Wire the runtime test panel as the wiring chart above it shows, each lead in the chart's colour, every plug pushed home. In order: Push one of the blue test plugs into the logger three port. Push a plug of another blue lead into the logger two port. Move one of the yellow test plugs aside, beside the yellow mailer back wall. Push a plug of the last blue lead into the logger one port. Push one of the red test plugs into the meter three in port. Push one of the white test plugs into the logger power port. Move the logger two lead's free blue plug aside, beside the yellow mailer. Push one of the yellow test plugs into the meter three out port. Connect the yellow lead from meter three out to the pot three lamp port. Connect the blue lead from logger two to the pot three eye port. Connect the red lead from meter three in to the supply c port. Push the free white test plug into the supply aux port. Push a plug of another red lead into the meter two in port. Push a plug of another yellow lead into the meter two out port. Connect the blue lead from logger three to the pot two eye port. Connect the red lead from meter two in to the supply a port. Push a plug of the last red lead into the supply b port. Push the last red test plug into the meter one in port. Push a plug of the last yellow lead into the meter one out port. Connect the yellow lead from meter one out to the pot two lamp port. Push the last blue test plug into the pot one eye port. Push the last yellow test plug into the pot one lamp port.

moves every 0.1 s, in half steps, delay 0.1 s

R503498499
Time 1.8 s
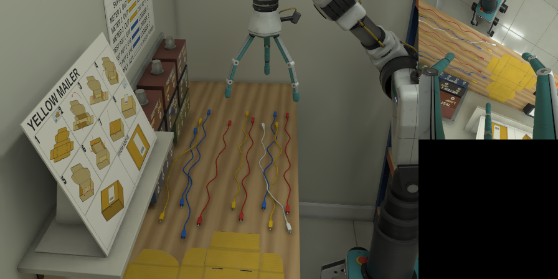C532 R527643542500600500481500402175t500404700i583548700m417548700e583608605

B500503504
B500511516
B500522532
B499532547
B498541558
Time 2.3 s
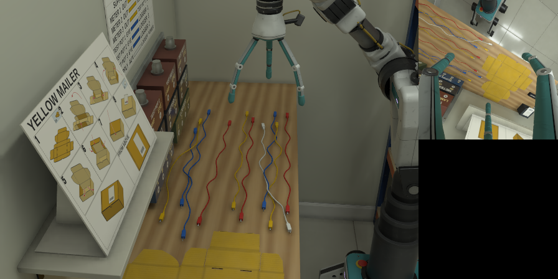C532 R530643526500600499489499401175t500404700i583548700m417548700e580608590

B498546567
B498549571
B498548572
R502494507 B498545568
B498540561
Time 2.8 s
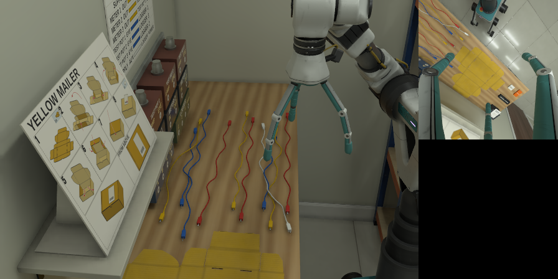C532 R547644469500600501514501401175t500404700i583548700m417548700e579608547

B498533550
B499524536
B500513520
hold
hold
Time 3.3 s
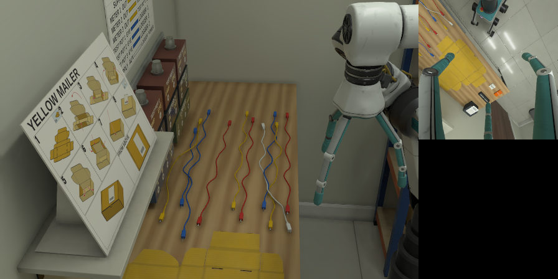C532 R559643447500600501526501403175t500404700i583548700m417548700e580607531

hold
hold
hold
hold
hold
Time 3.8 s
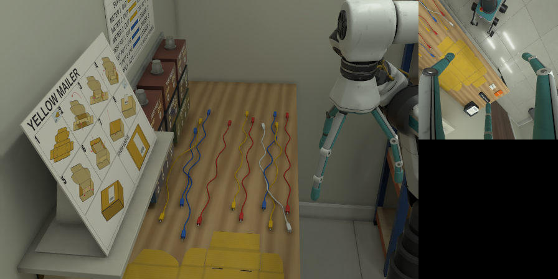C532 R558643448500600500525500403175t500404700i583548700m417548700e581608530

hold
hold
Rt500502499i498499499m502499499
Rt500510502i490494503m510494503
Rt500523506i480488506m520488506
Rt500523505i480489505m520489505
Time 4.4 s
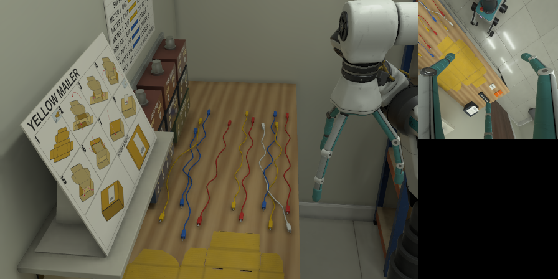C532 R558643448500600500525500403157t500415702i574542702m426542702e581608530

Rt500523504i480488504m520488504
Rt500523502i480488502m520488502
Rt500523501i480488501m520488501
Rt500523500i480489500m520489500
Rt500523499i480489499m520489499
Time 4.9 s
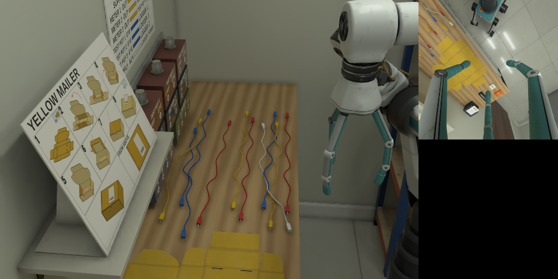C532 R558643448500600500525500403081t500454706i541523706m459523706e581608530

Rt500523498i480489498m520489498
Rt500523497i480489497m520489497
Rt500522495i484491496m516491496
Rt500522494i488493496m512493496
Rt500521493i493496497m507496497
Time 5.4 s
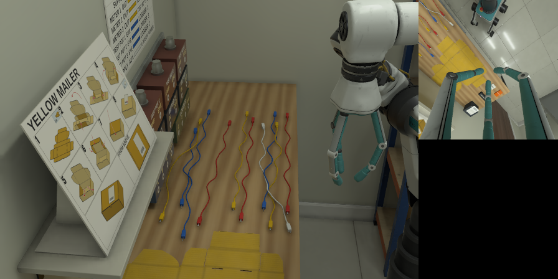C532 R558643448500600500525500403018t500488702i515509702m485509702e581608530

Rt500521492
Rt500520491i499499499m501499499
R506498500t500520490i499499499m501499499
Rt500519488
Rt500518488
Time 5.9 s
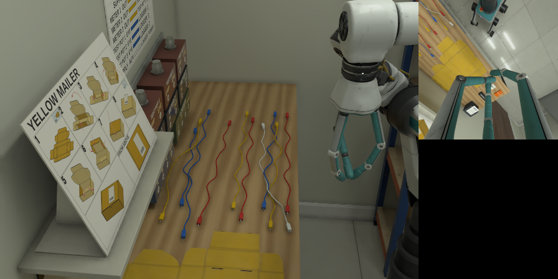C532 R558643448500600500525500403018t500524686i509505700m491505700e581608530

Rt500517487
Rt500516486
Rt500514486
Rt500510488
Rt500506490
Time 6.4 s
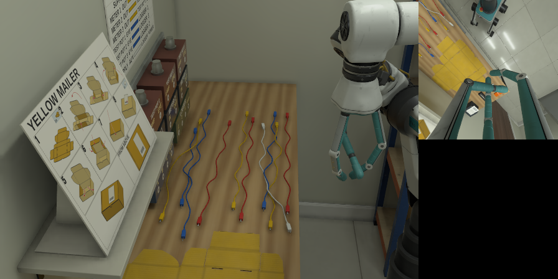C532 R559643448500600500525500403034t500548665i509505699m491505699e581608530

R503498499499500502500t500504491
R499498497500500506500
R496498494500500511500
R490500492498500516500t500500499
R487500489498498523500e511488504
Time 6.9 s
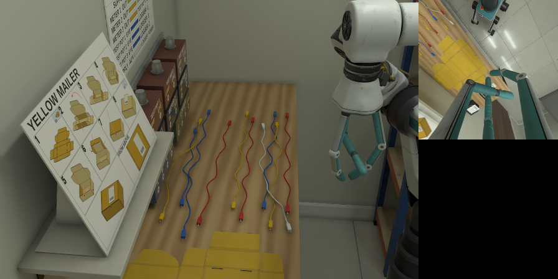C532 R558643448497600500525501403037t500553655i509505699m491505699e581607530

R481498488498498527500e514486508
R477496487498496532500e521482506
R472496485497496535500e520480510
R463496484497494542500e521476512
R455494483497492546500e522476515
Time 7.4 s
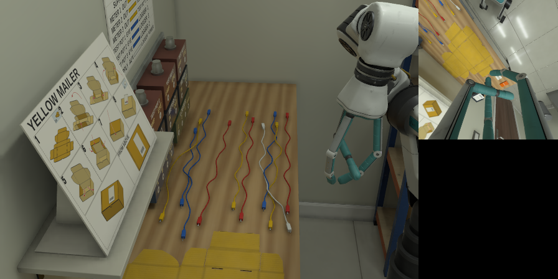C532 R551643445476597498527505404037t500553654i509505699m491505699e585603532

R449492482498492549500e525476518
R442492484497490551500e522474519
R434492483495490552500e518476524
R426494482490488552500e512476530
R418498479486486548500e501478535
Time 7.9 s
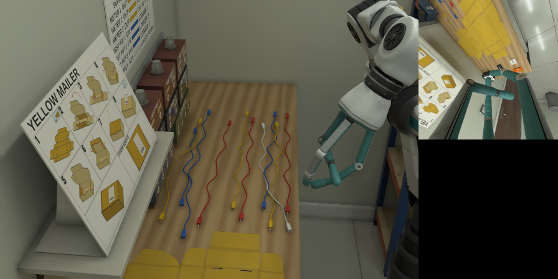C532 R536641440443582493530513405037t500553654i509505699m491505699e590597536

R418508472480482541500
R422518468474480535500
R434532459467476524500
R450542453463472513500
R470546445456466502500
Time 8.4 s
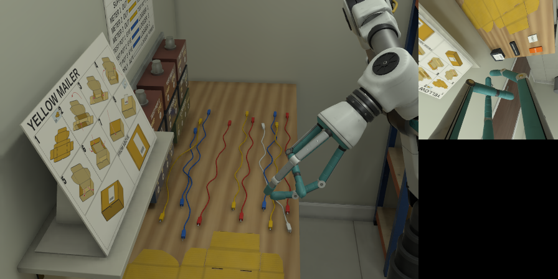C532 R518644431427560469541503409037t500553654i509505699m491505699e584595545

R492540443451460494500
R516524444446452483500e414524578
R537492450442446477500e409530589
R551448462439442474500e409538602
R559400482437438475500e406548614
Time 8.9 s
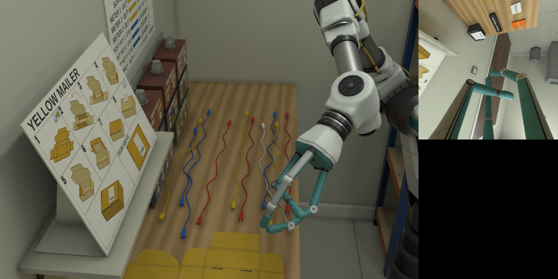C532 R520647418445549432564471429037t500553654i509505699m491505699e568600560

R557356514435436479500e408556625
R546326552437434486500e415564636
R536320596445436493500
R523338634452438501500
R513370664463444507500e441594646
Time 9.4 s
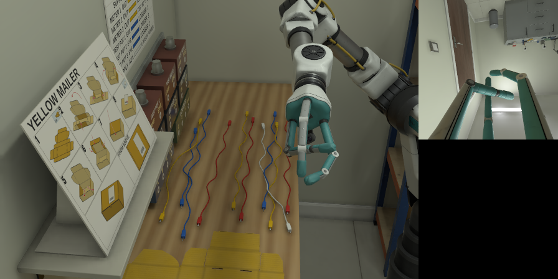C532 R533615423488516402579442481037t500553654i509505699m491505699e553611588

R504412688473450513500e453600647
R491464705489456517500e469604647
R480514716505464521500e483606644
R466564719519474522500e496608638
R448608716532486521500e512602634
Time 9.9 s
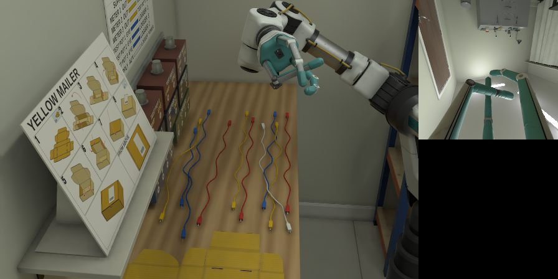C532 R535603464519505402585450514037t500553654i509505699m491505699e547631619

R429646710545498517500e523598623
R411674701554508515500e528592605
R397692692560518511500e531586591
R385702685564528508500e533576580
R379704683566536507500
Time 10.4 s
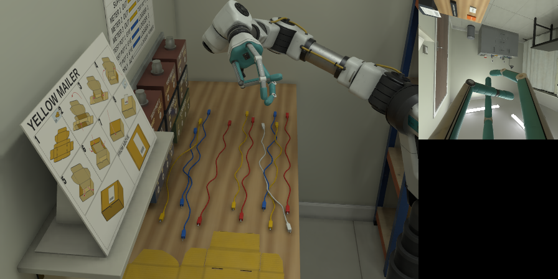C532 R518639508515539409590457496037t500553654i509505699m491505699e553650642

R377700682567542505500
R382696686566546502500
R390686693565548499500
R401678704565550498500
R415664712565552498500
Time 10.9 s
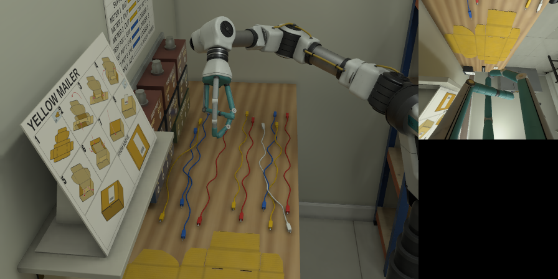C532 R491684549489575435583470452037t500553654i509505699m491505699e562657654

R429650719563552497500
R445634723562552496500
R463618728560552494500
R478602726559552493500
R495586721556552494500
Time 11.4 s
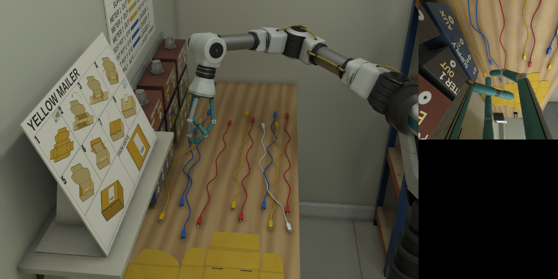C532 R476716599477595480557497418037t500553654i509505699m491505699e569661660

R509570714554550493500
R519556705550546494500
R528542693548544493500
R535532679545542494500
R541520664543540495500
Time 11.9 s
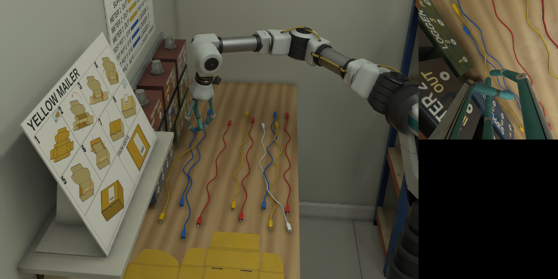C532 R479731647483596523526527407037t500553654i509505699m491505699e575664665

R543510648540536496500
R545504631536532497500
R546498614532528495500
R542496600527526496500
R538494584525522497500
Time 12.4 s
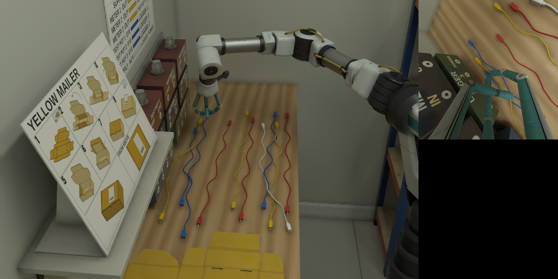C532 R489732679495587550505550413037t500553654i509505699m491505699e579666668

R533492569520518497500
R529492552518514498500
R521492538513510499500
R515494523508508501500
R509494510
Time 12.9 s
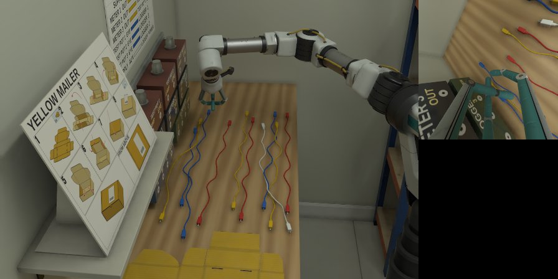C532 R495731693503580561497561421037t500553654i509505699m491505699e581667669

R506494502502502501500
hold
hold
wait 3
R501496496
hold
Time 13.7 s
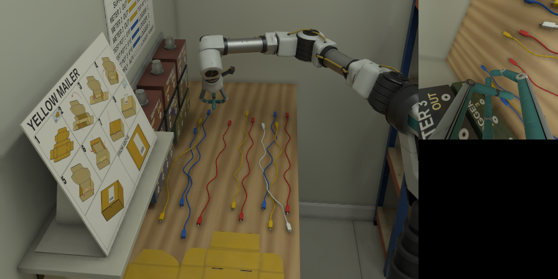C532 R495731694504579561495562421037t500553654i509505699m491505699e581667669

hold
R503496497
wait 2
R494522521500502500500
R485550544499506502500
R480572563501508503500
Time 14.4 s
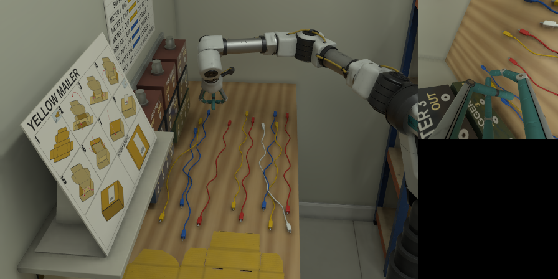C532 R494734696504579561494561421037t500553654i509505699m491505699e580668668

R478578567500508504500
R478578567500506504500
R479576565500506504500
R485568550
R491554529
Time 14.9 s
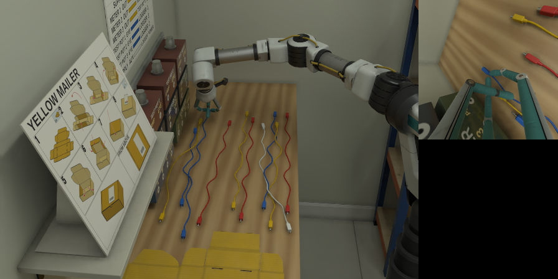C532 R489751710507579561489561422037t500553654i509505699m491505699e573671664

R498534510501500503500
R501516503
R504506500
hold
R504500500i501503501m499502501
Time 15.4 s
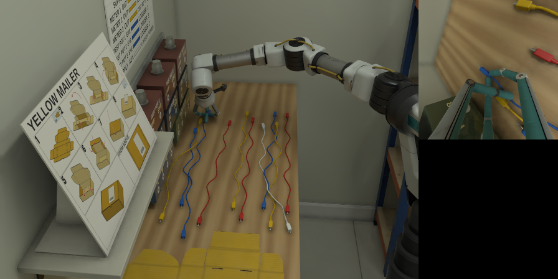C532 R488756711506579562488562422036t500553654i509503699m491504699e571672663

Ri501506502m499504502
Ri502507503m499506502
Ri502509503m499507502
Ri481494492m519493492
Ri481493492m520492492
Ri483493493m517492493
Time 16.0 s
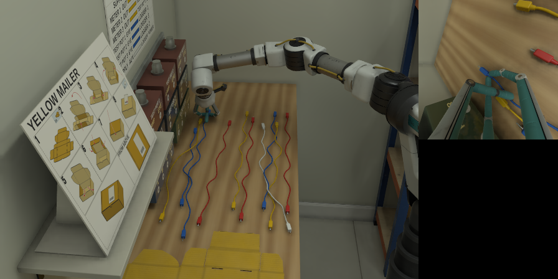C532 R489756712506579562488562422032t500553654i506502698m493502698e571673663

Ri485498495m516498495
Ri485500495m515500495
hold
hold
hold
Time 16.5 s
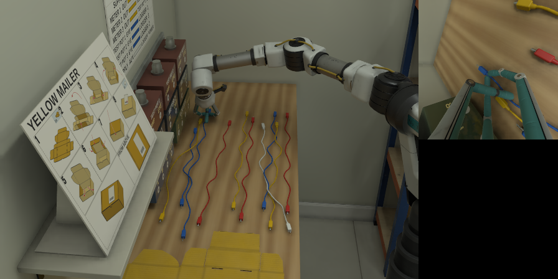C532 R489756712506579562488562422032t500553654i507501698m493501698e571673663

hold
hold
R503476497
R503456497500498500500
R505442498500488500500
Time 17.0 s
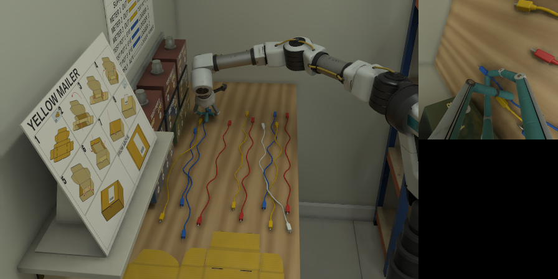C532 R489752712505579561489562422032t500553654i506501698m493502698e572672664

R508442497500478500500
R508448495500466500500
R513456490500460500500
R514464486501456498500
R515468482501454498500
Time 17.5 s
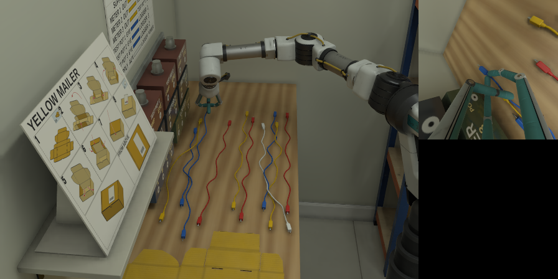C532 R489744711492579561507562422032t500553654i506502698m493502698e585671671

R517472479500454500500
R518474475500454500500
R520480471500454500500
R521482469501452498500
R521486469501452498500e571522517
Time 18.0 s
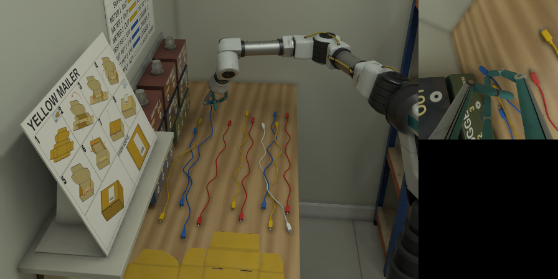C532 R491740705472579555533562429032t500553654i506502698m493502698e601674677

R520488471500452500500e570524514
R520492471500454500500e567528511
R518492471500454500500
R517494468500454500500
R514494469500454500500
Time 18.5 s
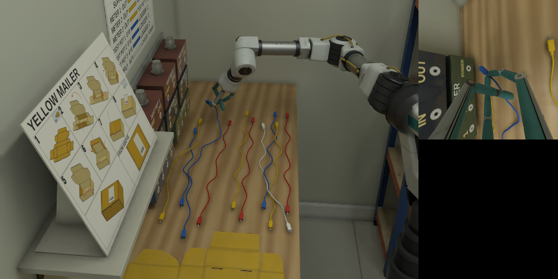C532 R493738699456579543555562444032t500553654i506502698m493502698e615679679

R508496469500454500500
R503500471500452500500
R492506477500452500500
R484508487500452500500e513512499
R477510498500454500500
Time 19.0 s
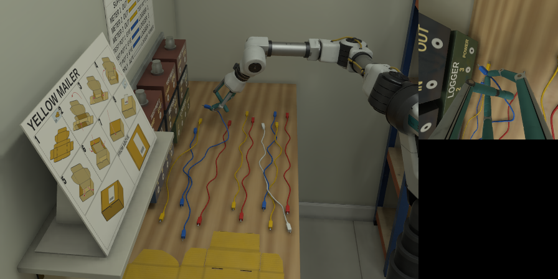C532 R492739692444579526572561467032t500553654i506502698m493502698e622681680

R473510502500454500500
R470512505500458500500
R469512507500466500500
R474508507501478503500
R483504504501488503500
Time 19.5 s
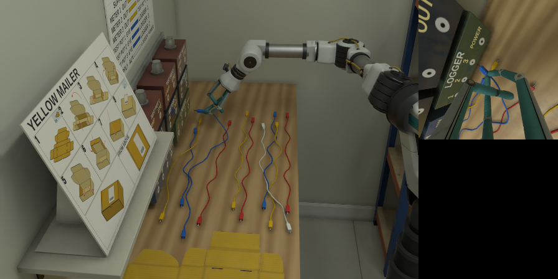C532 R485742693440579510578561487032t500553654i506502698m493502698e619681680

hold
hold
hold
hold
R488502493
R473510487500498500500
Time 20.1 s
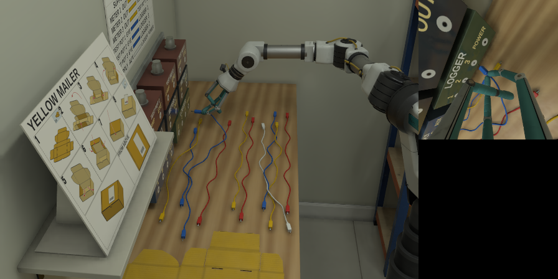C532 R484743693439579509578562489032t500553654i506502698m493502698e618681680

R466512487
R472512489
R481508495
R484504496
R485498500
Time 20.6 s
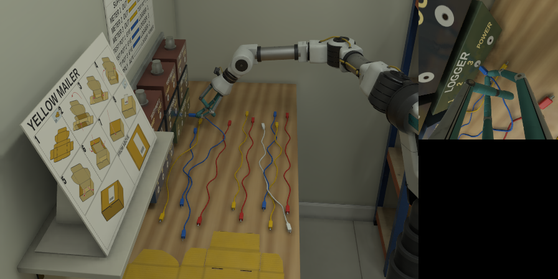C532 R477746692439579508578561490032t500553654i506503698m493503699e611679679

R486490503
R488484504e480502496
R490482505
hold
hold
